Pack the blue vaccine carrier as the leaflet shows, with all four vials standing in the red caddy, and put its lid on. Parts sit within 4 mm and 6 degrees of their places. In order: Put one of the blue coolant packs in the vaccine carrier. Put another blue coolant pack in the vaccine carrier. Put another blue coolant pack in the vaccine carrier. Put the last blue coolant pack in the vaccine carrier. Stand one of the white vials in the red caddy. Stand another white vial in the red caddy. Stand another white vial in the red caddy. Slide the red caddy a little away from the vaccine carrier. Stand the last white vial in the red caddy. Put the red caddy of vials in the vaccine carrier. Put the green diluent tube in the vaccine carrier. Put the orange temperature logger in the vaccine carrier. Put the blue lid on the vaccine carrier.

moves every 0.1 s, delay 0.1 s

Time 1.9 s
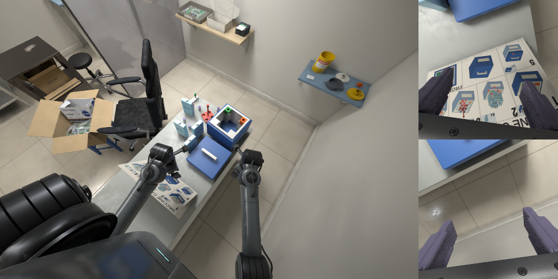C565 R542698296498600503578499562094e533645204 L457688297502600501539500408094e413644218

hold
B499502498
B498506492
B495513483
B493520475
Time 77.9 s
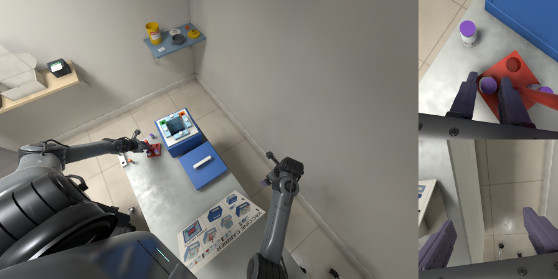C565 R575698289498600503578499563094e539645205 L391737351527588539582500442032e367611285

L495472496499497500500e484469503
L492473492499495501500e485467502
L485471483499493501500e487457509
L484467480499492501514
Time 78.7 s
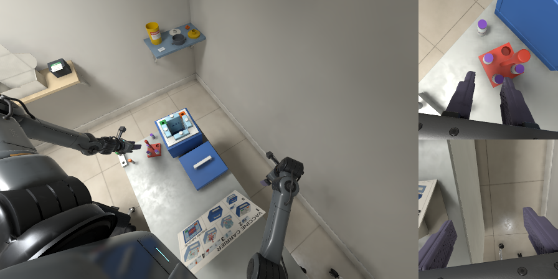C565 R575698289498600503578499563094e539645205 L387709339518590539591500458044e364573302

Re500500500 L522480502499494501500e511480512
L520488504499497501500
L515494505
L509497503500499500500
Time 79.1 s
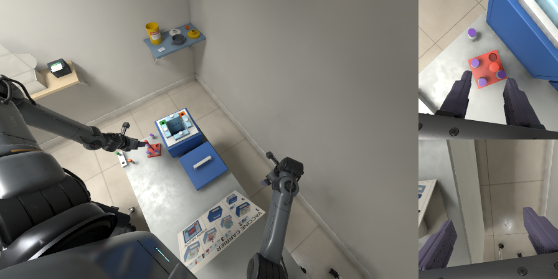C565 R575698289498600503578499563094e539645205 L396701340515591539593500464046e370564309

hold
hold
hold
L501504503
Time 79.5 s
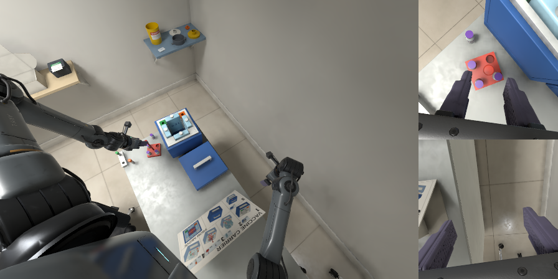C565 R575698289498600503578499563094e539645205 L397701341514591539594500465046e370563309

L502508507
L503512510500501499500
L504513512
L503512509
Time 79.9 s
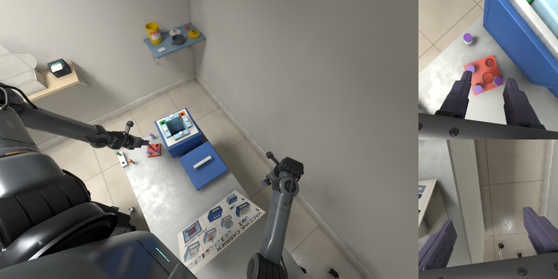C565 R575698289498600503578499563094e539645205 L398705344516591539593499464046e367568306

L503510506
L501512503
L500515501
L500513500
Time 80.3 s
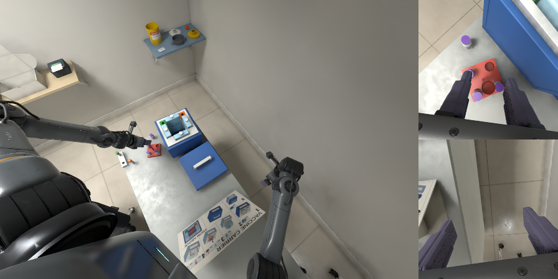C565 R575698289498600503578499563094e539645205 L399710347516591539593499464046e362577299

L501509500
L500504500
hold
hold
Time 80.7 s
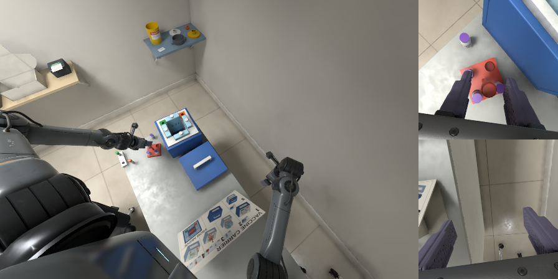C565 R575698289498600503578499563094e539645205 L399714347516591539593499464046e361584295

L500500500500500500460
L500500500500500500460
L500500500500500500460
hold
L500500500500500500460
hold
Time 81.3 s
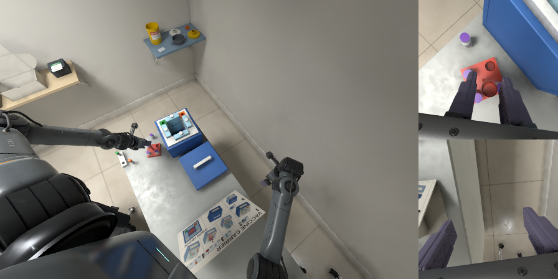C565 R575698289498600503578499563094e539645205 L399714347516591539593499464026e361584295

hold
hold
L500499500
L500496499
L499494498
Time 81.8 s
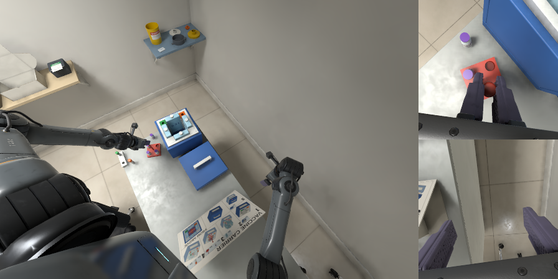C565 R575698289498600503578499563094e539645205 L399713346516591539593499464017e361583295

L495495492
L492498485
L491500483
L493501485
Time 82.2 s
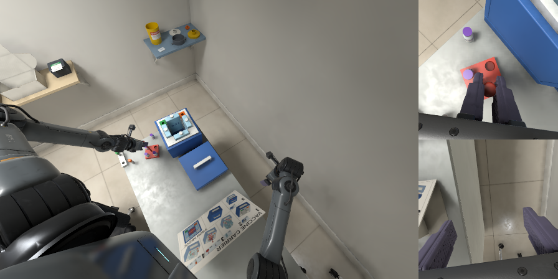C565 R575698289498600503578499563094e539645205 L397712342516591539593499464017e361579298

L496503492
L498505497
L500503499
hold
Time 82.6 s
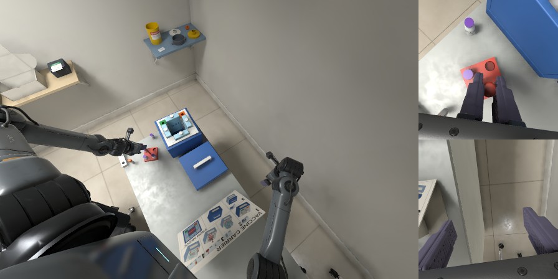C565 R575698289498600503578499563094e539645205 L395713339516591539593499464017e361579297

L500500500
hold
L500500500500500500525
hold
hold
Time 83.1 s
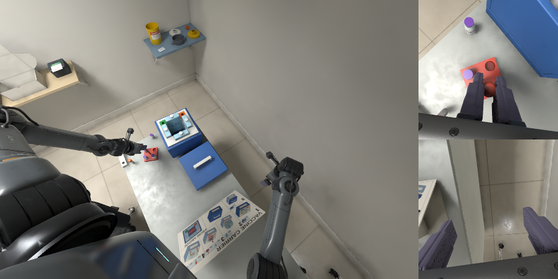C565 R575698289498600503578499563094e539645205 L395714339516591539593499464017e361579297

L500500500
hold
hold
L500499500
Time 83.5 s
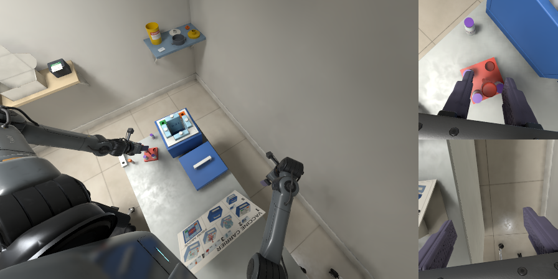C565 R575698289498600503578499563094e539645205 L395714339516591539593499464042e361579297

L499493499
L499486498
L499476497
L498470499
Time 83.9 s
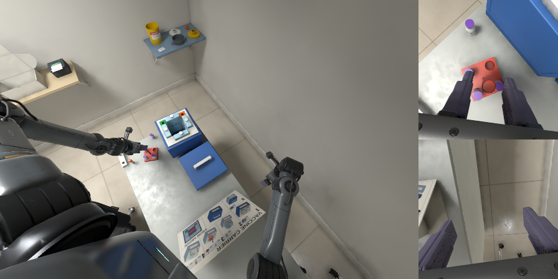C565 R575698289498600503578499563094e539645205 L395709338516591539593499464042e363575301

L496474509
L495485521
L496500535501500499500
L496512545502500499506
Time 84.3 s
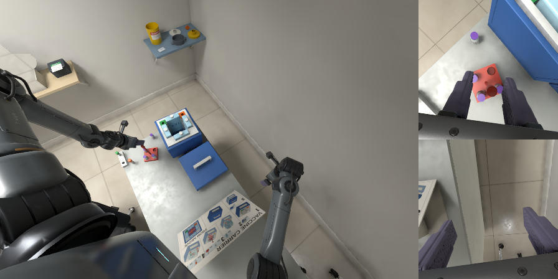C565 R575698289498600503578499563094e539645205 L393700344516591539593499464042e372562311

L494522545502500500500e470549465
L493529541502499500500e473567456
L497536529
L501540518502500499500
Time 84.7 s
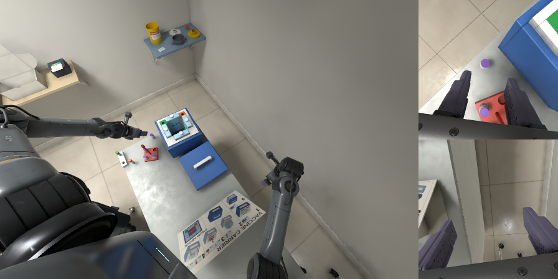C565 R575698289498600503578500563094e539645205 L391711363516589542594499465048e362581298

L501540508
L500535502
L500526501
L500517501
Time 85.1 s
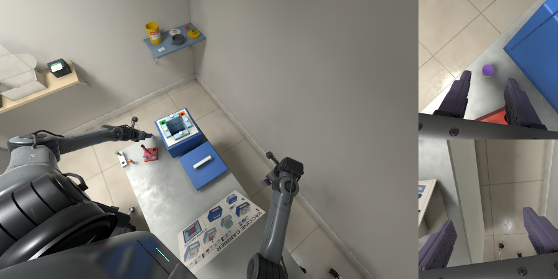C565 R575698289498600503578499563094e539645205 L391727366517589543594499465048e366605290

L499508500
hold
hold
L500500501
hold
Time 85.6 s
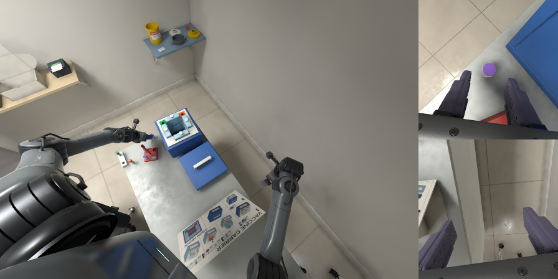C565 R575698289498600503578499563094e539645205 L391730366517588543594499465048e369610289

hold
L501502502
L502506506
L504511510501501500500
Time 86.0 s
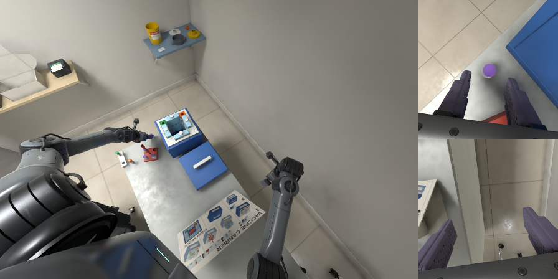C565 R575698289498600503578499563094e539645205 L391731367517588544594500465048e369610290

L506514512
L505512510
L504510507
L502511504
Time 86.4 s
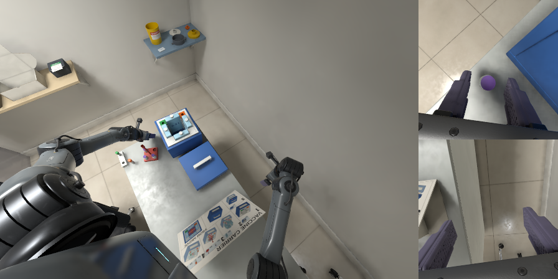C565 R575698289498600503578499563094e539645205 L393736371517588544593500464048e376617291

L501515501
L500513499
L500508499500500500471
L499504500
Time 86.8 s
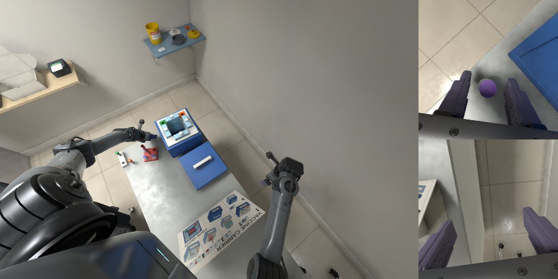C565 R575698289498600503578499563094e539645205 L394741372517588544593500464048e382622292

L499502501
L500501501
hold
hold
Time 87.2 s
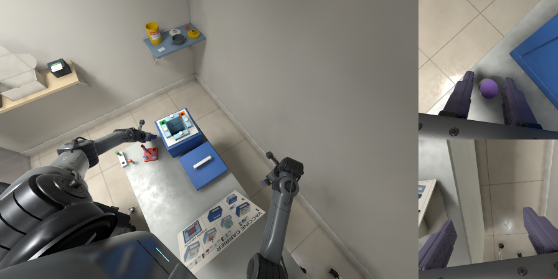C565 R575698289498600503578499563094e539645205 L394743372517588544593500464034e384623293

hold
hold
L500500500500500501494
hold
L500500500500500500500
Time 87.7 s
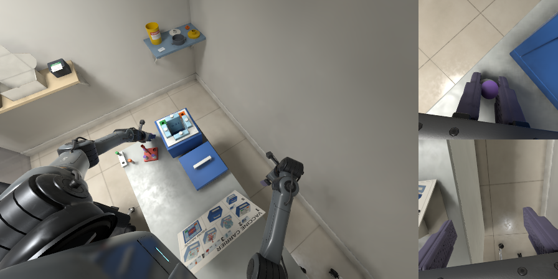C565 R575698289498600503578499563094e539645205 L394743372517588544593500464023e384623293

hold
hold
L500494500
L499487499
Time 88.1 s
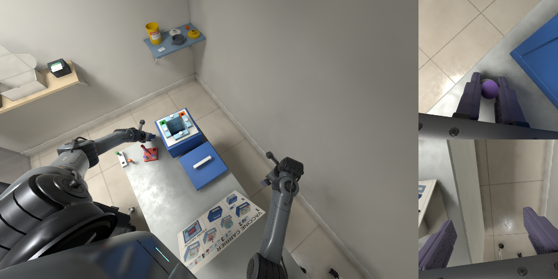C565 R575698289498600503578499563094e539645205 L394743372517588544593500464023e384623293

L498475500500498499500
L498463500499495499500
L498457501499491500500
L499457501500487500500e473466498
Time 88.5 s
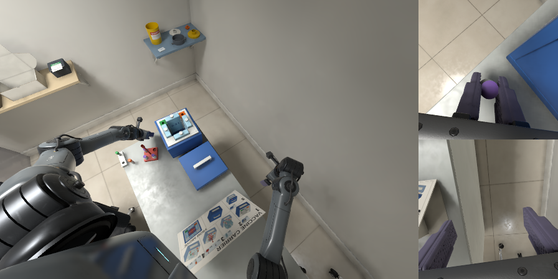C565 R575698289498600503578500563094e539645205 L393732372516588544595500468023e374614292

L499459500500484500500
L499462500500482500500
L499464501500482500500
L498467500500483499500
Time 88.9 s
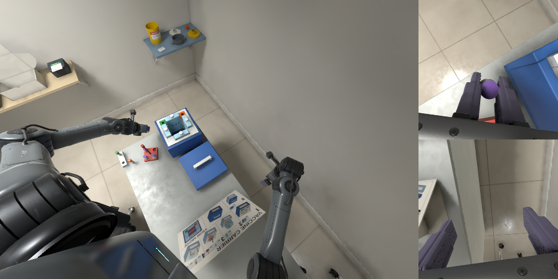C565 R575697289498600503578500563094e539645205 L393713372505588547600500490023e364598292

L497469500500484500500
L498472500500485500500
L500479497499487500500
L501488493499489500500
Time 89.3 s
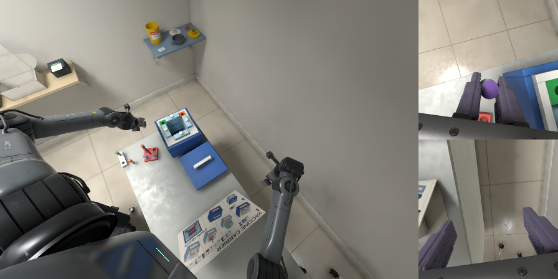C565 R575697289498600503578499563094e539645205 L392700372493588547599499515023e362585296

L504500486500489500500e498506495
L506512480500486500500
L507521476500483500500
L508524476500482500500
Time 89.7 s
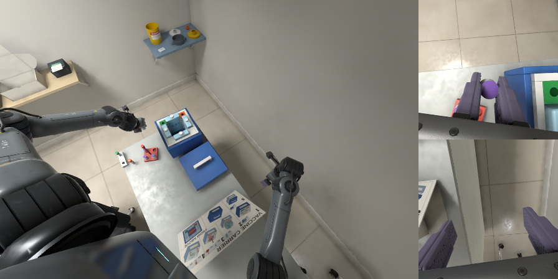C565 R575698289498600503578499563094e539645205 L393699366485588544594500533023e361587295

L508526476500482500500
L507528476500481500500
L507529477500481500500
L507529478500481500500
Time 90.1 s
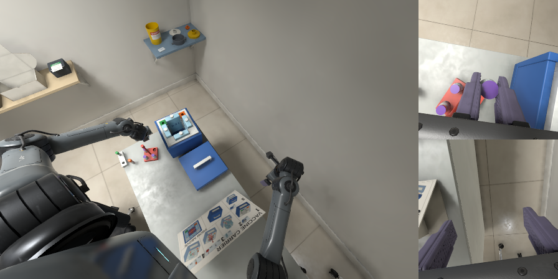C565 R575698289498600503578499563094e539645205 L396710356473588538581499558023e364605287

L506529480500483500500
L505530483500485500500
L503531489500488500500
L501531495500492500500
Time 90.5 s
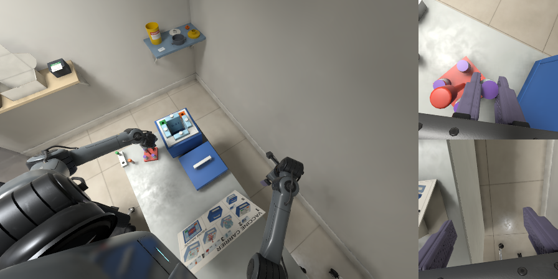C565 R575698289498600503578499563094e539645205 L399723347464588530563499577023e372619282

L500524499
L500515500
L499507500500500500500
hold
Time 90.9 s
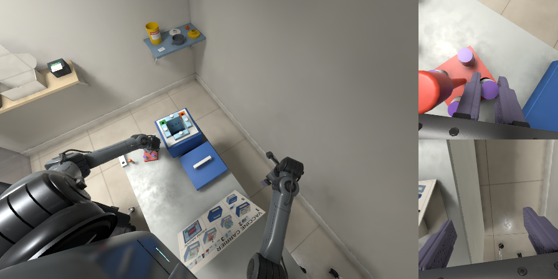C565 R575698289498600503578499563094e539645205 L400734346462588527558500582023e378625282

hold
hold
L500502501
L500504501
L500505501501500501500
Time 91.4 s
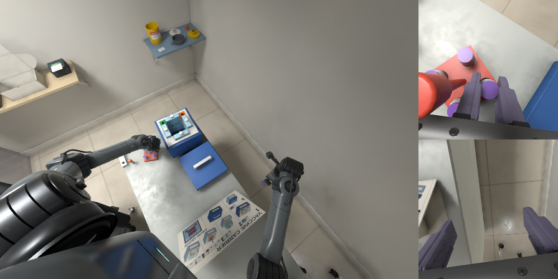C565 R575698289498600503578499563094e539645205 L399735346462588527558500582023e378625282

L500505501
L500506500
L500506500
L500505500
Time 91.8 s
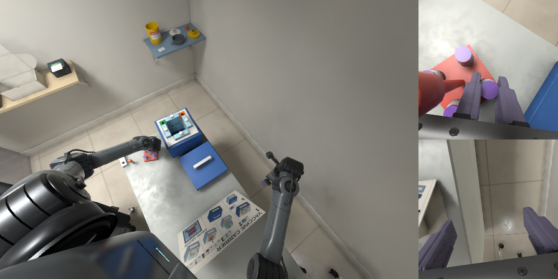C565 R575698289498600503578499563094e539645205 L399737346461588528558500582023e380626282

L500505500
L500506500
L501506500
L500505500
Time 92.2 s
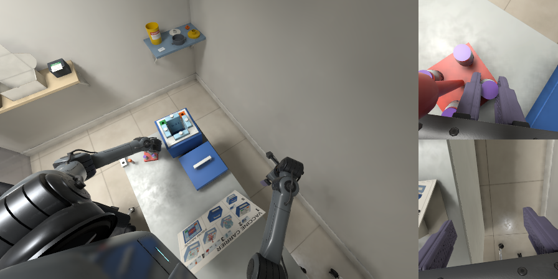C565 R575698289498600503578499563094e539645205 L399740346461588528558499582023e382628283

L500504500
hold
hold
L500500500500500500510
L500500500500500500509
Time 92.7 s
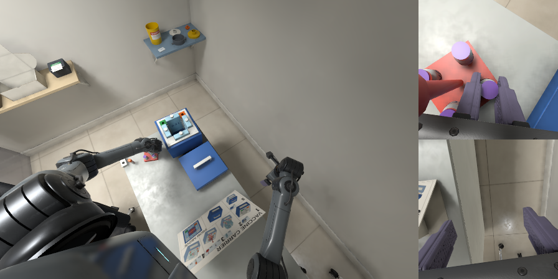C565 R575698289498600503578499563094e539645205 L399742346461588528558500582023e382628283

hold
hold
hold
hold
L500499500
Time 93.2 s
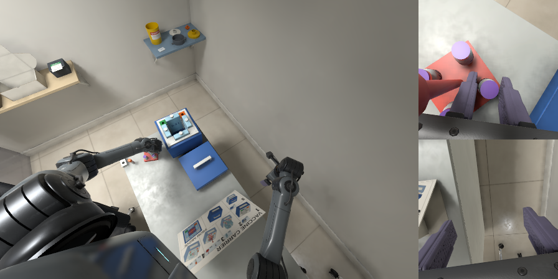C565 R575698289498600503578499563094e539645205 L399742346461588528558500582032e382628283

L501494499
L502489498
L503483498
L504481497
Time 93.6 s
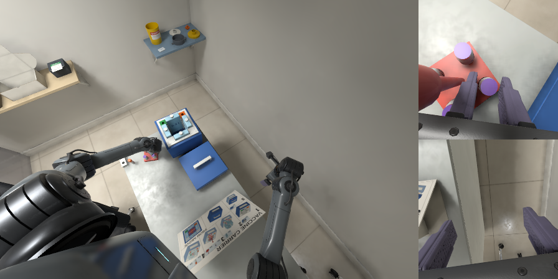C565 R575698289498600503578499563094e539645205 L400738346461588528558500582032e381627283

L503485498
L502491499
hold
hold
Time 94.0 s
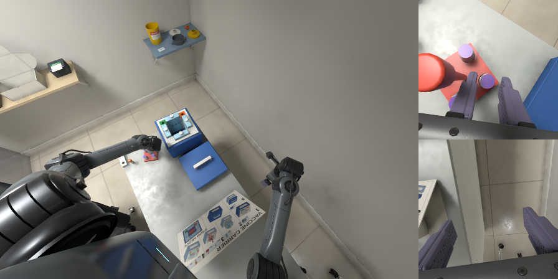C565 R575698289498600503578499563094e539645205 L401732345461588528558499582032e377625282

hold
R500497500 L500497499
R500491500e500491500 L500491499e500492497
R500483500e500482500 L500483500e501484498
R500476500e500478500 L500477501e500478499
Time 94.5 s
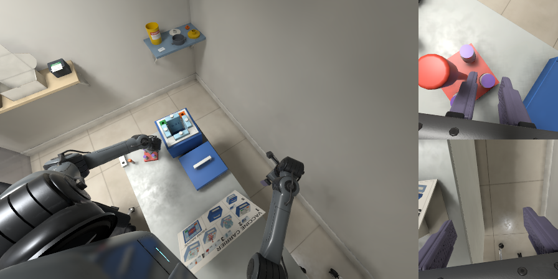C565 R575696289498600503578500563094e539644205 L401731345461588528558500582032e377624281

R500474500e500479500 L500473501e498477499
R500476500e500479500 L499475500e498478499
R500480500e500479500 L500480500e500479500
R500484500e500479500 L500484500e502481501
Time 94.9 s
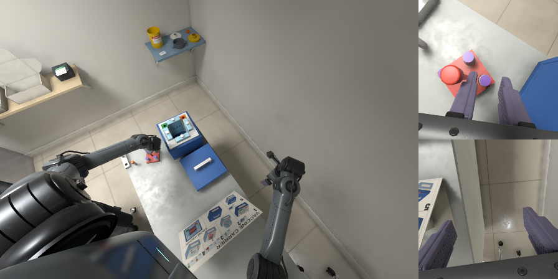C565 R578695288498600503578499563094e542644204 L404730345461588528558500582032e380624280

R500490500e500483500 L500490500e503485501
hold
hold
hold
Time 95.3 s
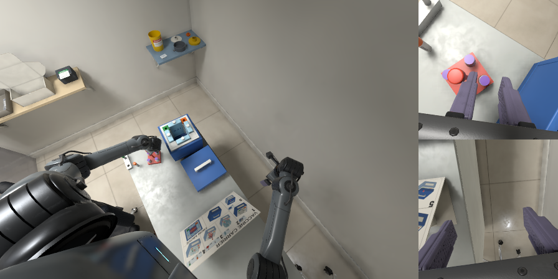C565 R576699289498600503578499562094e540646204 L403734345461588528558500581032e379627281

hold
hold
L500495500500499499500
L500489500499497499500
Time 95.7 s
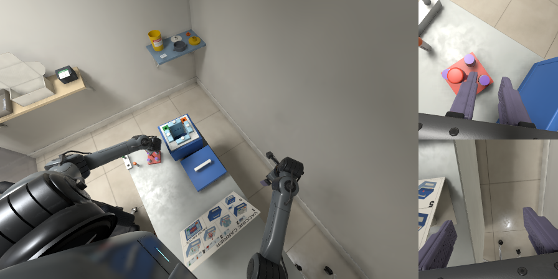C565 R576699288498600503578499562094e540646204 L403734345461588528558499581032e379627281

L500483499499494499500
L500479497499491498500
L499477492498489498500
L497478487498488498514
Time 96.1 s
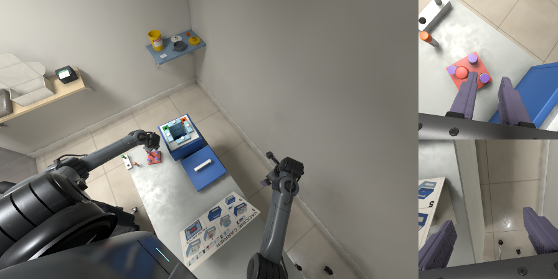C565 R576699289498600503578499562094e540646204 L403724344461589522547499588032e378629276

L497483484499489498500
L496490484499491499500
L496496487499495499500
L498500492
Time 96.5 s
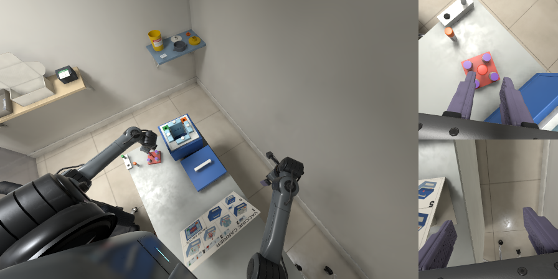C565 R576699289498600503578499562094e540646205 L401719337461591515536500593046e379633267

L499501496500499500500
hold
L500500500
hold
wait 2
